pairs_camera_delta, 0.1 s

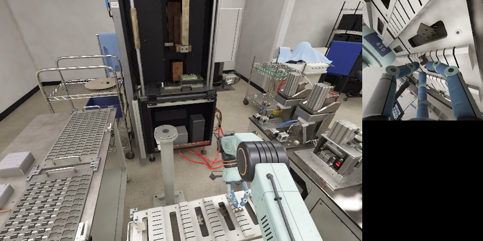R 241 351 742, 14 97 -20, 78 2 63, 16, tips 0 -16 147, 14 8 147, -14 8 147. Base. Camera 1550, 0 -84 -54

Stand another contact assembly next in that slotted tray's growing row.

position x=+1 y=+6 z=-2 rotation rx=+1.5 ry=-0.6 rz=-0.1 grip=-1 index index_x=+0 index_y=+0 index_z=-1 middle middle_x=+0 middle_y=+0 middle_z=+0
